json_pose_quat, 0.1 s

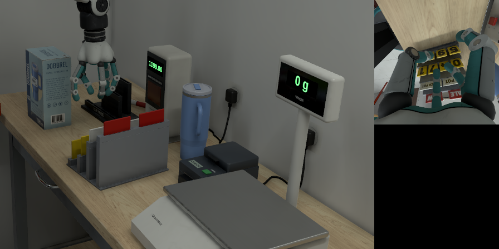R 536 71 185, 4 -7 -100, 45 -89 8, 35, tips 0 -24 146, 67 -22 147, 15 21 147, -16 21 147, -67 -22 147. Camera -186 -1474 791, 52 77 -38, 84 -53 6
{"arm": {"position": [0.536, 0.071, 0.185], "rotation": [0.036, 0.972, 0.232, 0.010], "gripper": 0.035, "thumb": [0.000, -0.024, 0.146], "index": [0.067, -0.022, 0.147], "middle": [0.015, 0.021, 0.147], "ring": [-0.016, 0.021, 0.147], "little": [-0.067, -0.022, 0.147]}}

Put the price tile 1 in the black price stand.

{"arm": {"position": [0.506, 0.029, 0.187], "rotation": [0.043, 0.988, 0.151, 0.004], "index": [0.067, -0.021, 0.147], "middle": [0.016, 0.022, 0.147], "ring": [-0.016, 0.022, 0.147], "little": [-0.067, -0.021, 0.147]}}
